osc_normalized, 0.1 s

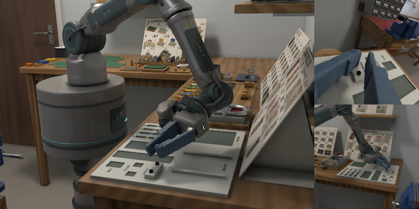R 460 -454 61, -47 -81 -34, -87 50 0, 13. Base. Camera 748 -1232 423, -32 90 -29, 95 32 -3

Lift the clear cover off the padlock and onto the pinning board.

[0.000, 0.000, 0.000, 0.000, 0.000, 0.000, 0.70, 0.000, 0.000, 0.000]
